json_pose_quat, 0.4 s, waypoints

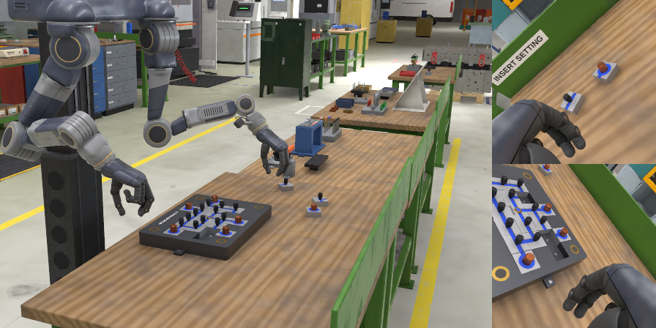R 281 -289 133, 0 0 -100, 86 51 1, 29, tips 15 25 124, 24 69 126, 6 69 125, -10 40 66, -21 39 59. L 442 318 91, 2 0 -100, -100 8 -2, 22, tips 15 -29 124, 24 -65 125, 7 -65 125, -10 -41 66, -22 -40 59. Base. Camera 1036 -1453 640, -35 90 -27, 93 37 2
{"right": {"position": [0.281, -0.289, 0.133], "rotation": [0.000, 0.497, 0.868, 0.003], "gripper": 0.029, "thumb": [0.015, 0.025, 0.124], "index": [0.024, 0.069, 0.126], "middle": [0.006, 0.069, 0.125], "ring": [-0.010, 0.040, 0.066], "little": [-0.021, 0.039, 0.059]}, "left": {"position": [0.442, 0.318, 0.091], "rotation": [0.007, -0.680, 0.733, -0.009], "gripper": 0.022, "thumb": [0.015, -0.029, 0.124], "index": [0.024, -0.065, 0.125], "middle": [0.007, -0.065, 0.125], "ring": [-0.010, -0.041, 0.066], "little": [-0.022, -0.040, 0.059]}, "base": [0.000, 0.000, 0.000]}

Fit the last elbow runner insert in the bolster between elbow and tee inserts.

{"right": {"position": [0.281, -0.288, 0.133], "gripper": 0.030, "thumb": [0.015, 0.024, 0.124]}, "left": {"position": [0.453, 0.405, 0.079], "rotation": [0.001, -0.731, 0.683, -0.001], "middle": [0.006, -0.065, 0.125], "little": [-0.021, -0.039, 0.060]}}
